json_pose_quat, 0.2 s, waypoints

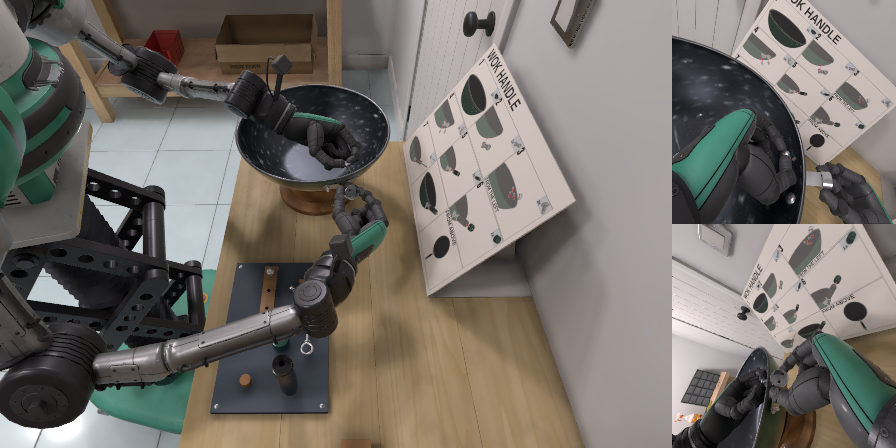R 495 -174 156, 4 100 1, 97 -4 -23, 11, tips 16 29 125, 15 64 125, 7 45 63, -10 43 56, -22 42 51. L 512 -106 149, 25 -87 -43, -88 -39 27, 1, tips 18 -35 106, 18 -57 108, 6 -44 64, -10 -41 57, -22 -41 52. Base. Camera 341 -603 646, 17 60 -78, 96 -29 -1
{"right": {"position": [0.495, -0.174, 0.156], "rotation": [0.549, -0.560, -0.423, -0.453], "gripper": 0.011, "thumb": [0.016, 0.029, 0.125], "index": [0.015, 0.064, 0.125], "middle": [0.007, 0.045, 0.063], "ring": [-0.010, 0.043, 0.056], "little": [-0.022, 0.042, 0.051]}, "left": {"position": [0.512, -0.106, 0.149], "rotation": [0.380, 0.745, -0.400, 0.375], "gripper": 0.001, "thumb": [0.018, -0.035, 0.106], "index": [0.018, -0.057, 0.108], "middle": [0.006, -0.044, 0.064], "ring": [-0.010, -0.041, 0.057], "little": [-0.022, -0.041, 0.052]}, "base": [0.000, 0.000, 0.000]}

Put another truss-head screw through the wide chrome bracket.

{"right": {"gripper": 0.000, "thumb": [0.020, 0.066, 0.109], "index": [0.022, 0.027, 0.107], "ring": [-0.011, 0.043, 0.055], "little": [-0.021, 0.041, 0.052]}, "left": {"position": [0.513, -0.109, 0.147], "rotation": [0.384, 0.743, -0.401, 0.372], "gripper": 0.000, "thumb": [0.018, -0.038, 0.105], "index": [0.019, -0.055, 0.106], "middle": [0.006, -0.045, 0.065], "ring": [-0.010, -0.041, 0.058], "little": [-0.021, -0.041, 0.052]}}
